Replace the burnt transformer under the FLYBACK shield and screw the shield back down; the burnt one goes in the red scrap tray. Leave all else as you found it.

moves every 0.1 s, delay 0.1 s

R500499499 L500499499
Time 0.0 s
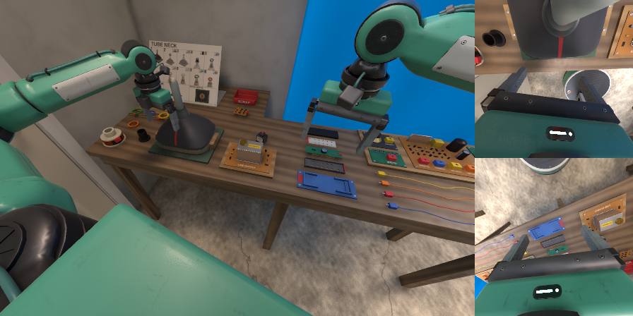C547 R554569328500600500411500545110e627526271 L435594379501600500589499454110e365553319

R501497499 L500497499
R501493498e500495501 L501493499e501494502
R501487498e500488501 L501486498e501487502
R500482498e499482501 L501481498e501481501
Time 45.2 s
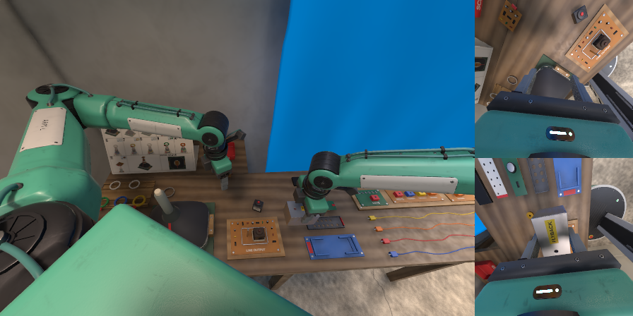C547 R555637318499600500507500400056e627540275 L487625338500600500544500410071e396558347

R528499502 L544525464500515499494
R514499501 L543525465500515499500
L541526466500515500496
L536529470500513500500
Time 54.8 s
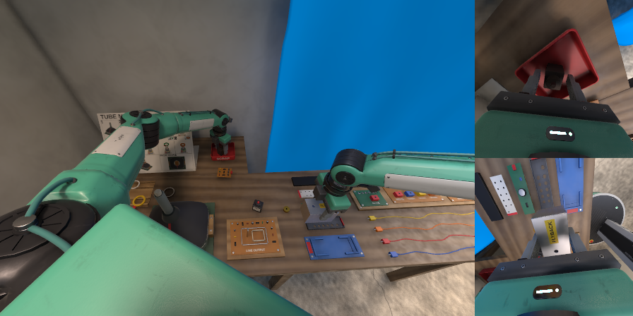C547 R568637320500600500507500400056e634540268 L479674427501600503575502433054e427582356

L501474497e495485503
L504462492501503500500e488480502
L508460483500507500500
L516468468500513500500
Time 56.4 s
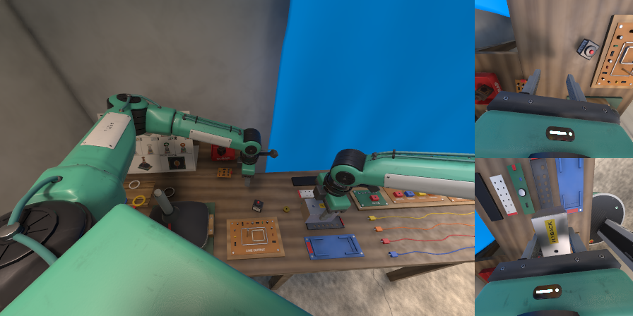C547 R568637320500600500507500400056e634540268 L513654360500600501484501401054e424570358

L523511456499519501500
L514516473500512500500
L505518489500505500500e511508500
L500513497
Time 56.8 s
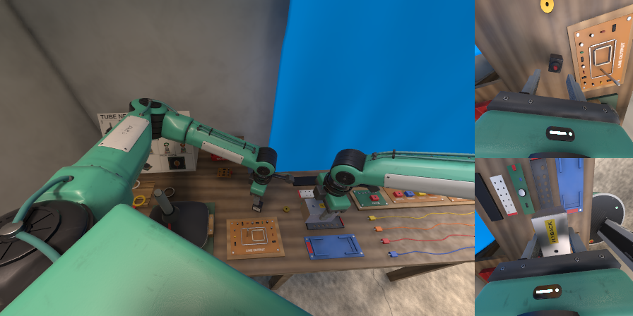C547 R567637320500600500507500400056e633540269 L522659343500600501459500409054e435574359

L500505499
L499501499
hold
hold
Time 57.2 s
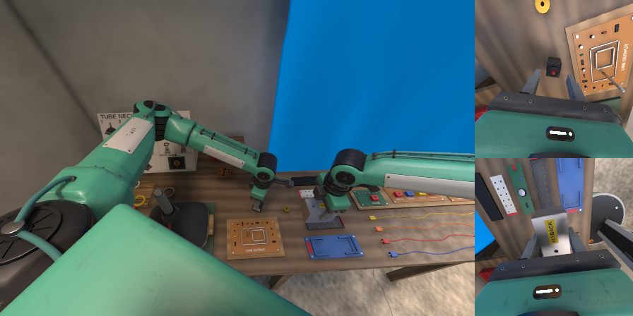C547 R568637320500600500507500400056e634540269 L522662342499600500459500409054e437575359

hold
L500500500
hold
L500499499
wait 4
L499500500
hold
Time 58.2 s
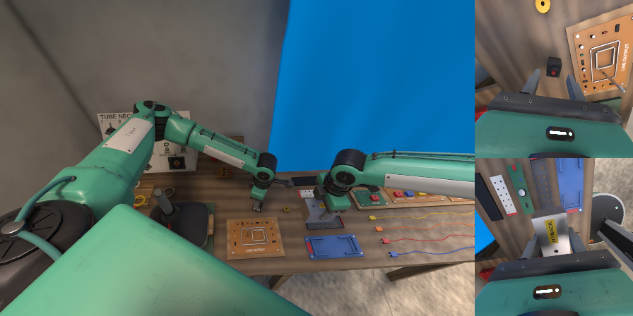C547 R568637320500600500507500400056e634540269 L522662342499600500459500409054e436575359

hold
hold
L500507499
L500515499500499500500
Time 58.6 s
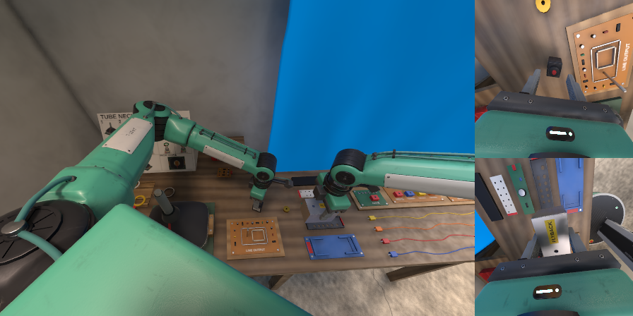C547 R568637320500600500507500400056e634540269 L522663343500600500459500409054e436576359

L500520498
L500521498
L500519499
L499516499
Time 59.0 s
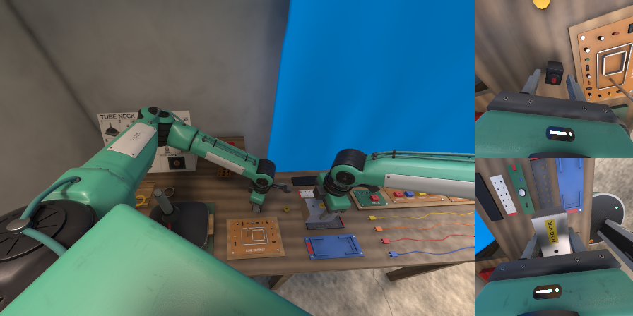C547 R568637320500600500507500400056e634540268 L522672342499600500459500409054e438580358

L500509499
L500503499
L500500499
L499500499500500500460
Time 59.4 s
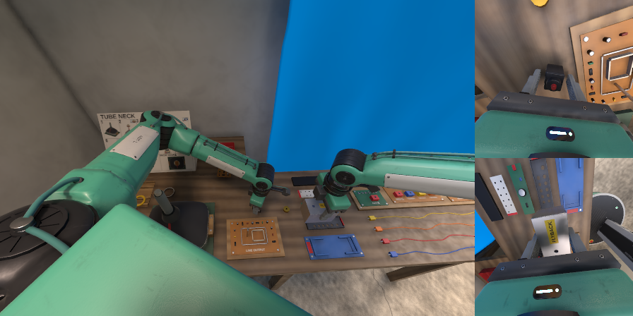C547 R568637320500600500507500400056e634540269 L522675343500600500459500409054e438583357

L499499499500500500460
L499499499500499500460
L500499499500500499466
hold
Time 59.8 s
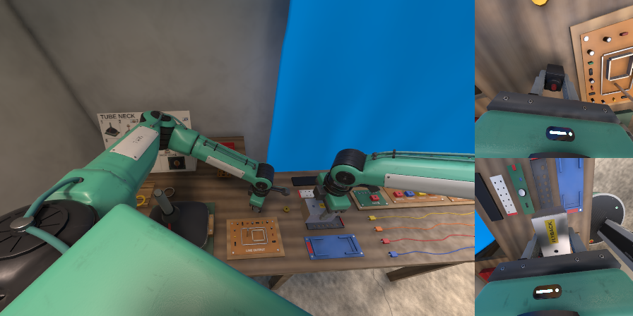C547 R568637320500600500507500400056e634540268 L522675342500600500460500408033e438583357

L500499500500500500500
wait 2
L500499499
L500497499
L500488499
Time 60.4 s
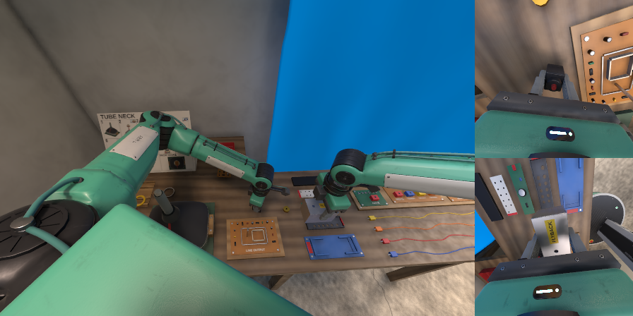C547 R568637320500600500507500400056e634540269 L522675343500600500460500408033e438583357

L500477499e499488503
L500465498e497480505
L500457497500499500500
L500454490500496500500
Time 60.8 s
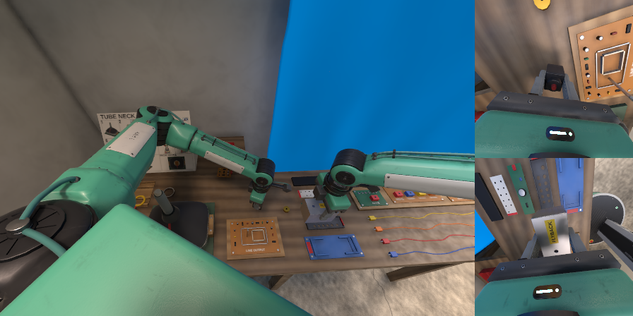C547 R568637320500600500507500400056e634540268 L522667342500600500460500408033e437578358

L498456479500491500500
L497465464500485500500
L496475453500480500500e507497501
L496489447500478500500e514505500
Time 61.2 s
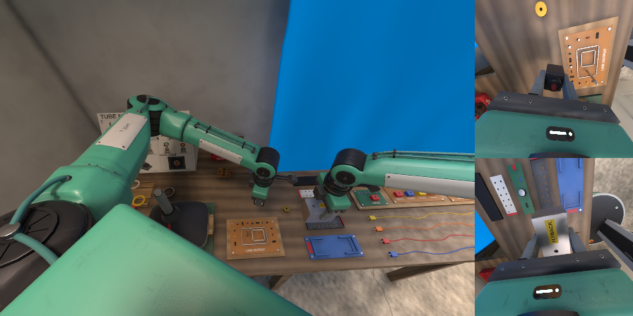C547 R568637320500600500507500400056e634540268 L521649334500600500472500404033e435571359

L497501449500479500500
L497516460500484500500
L498526474500489500500
L498532487500494500500
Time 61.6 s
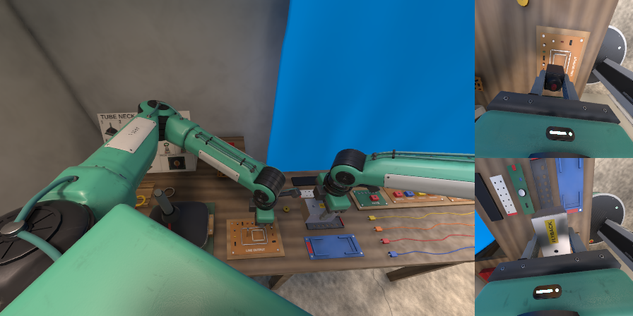C547 R568637320500600500507500400056e633540269 L520650315500600501500501400033e441577359

L499532495
L499527498
L499520499
L499511500
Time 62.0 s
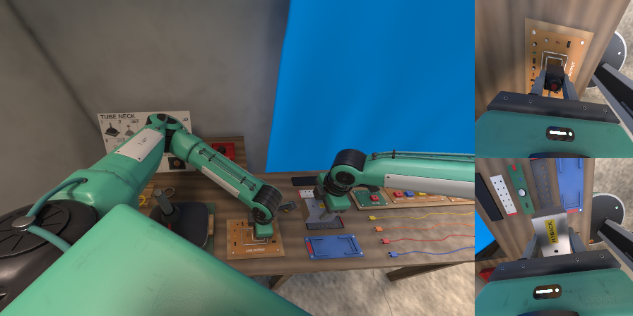C547 R568637320500600500507500400056e634540269 L520663311500600500506500400033e442586357

L500504499
L500501499
hold
hold
